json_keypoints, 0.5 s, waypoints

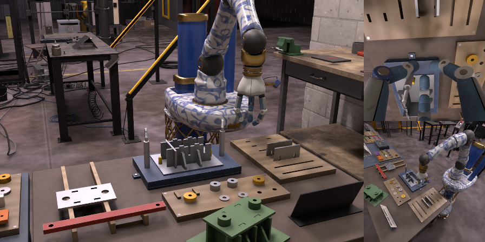R 532 -71 981, 0 1 -100, 84 -54 0, 20, tips 0 -18 147, 16 9 146, -15 9 147. Base. Camera 1561 -680 1388, -89 32 -33, 34 94 0
{"arm": {"points": [531.6, -71.7, 1101.1, 514.8, -60.2, 981.2, 548.5, -81.8, 981.1], "thumb": [0.0, -18.3, 146.7], "index": [15.6, 8.6, 146.2], "middle": [-15.5, 9.3, 147.2]}, "base": [0.0, 0.0, 0.000]}

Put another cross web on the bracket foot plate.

{"arm": {"points": [526.0, 44.5, 1078.5, 506.6, 47.6, 958.5, 545.9, 42.0, 958.5], "index": [14.9, 8.8, 146.1], "middle": [-15.4, 9.4, 147.2]}, "base": [0.0, 0.1, 0.000]}
